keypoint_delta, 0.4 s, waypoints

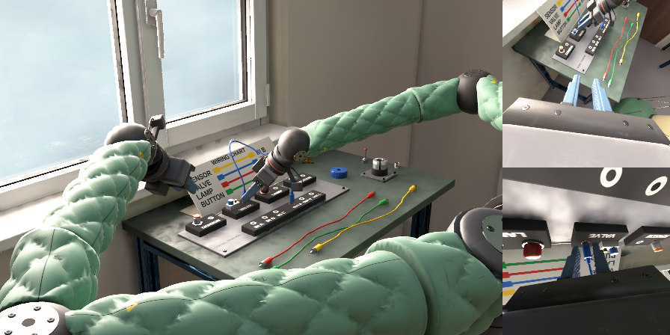R -20 618 1409, -61 77 19, -30 0 -95, 24. L -144 431 1035, 33 64 69, 90 0 -44, 24. Camera 666, -1 35 94, 100 2 0

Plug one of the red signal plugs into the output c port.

R502497500 L500500500
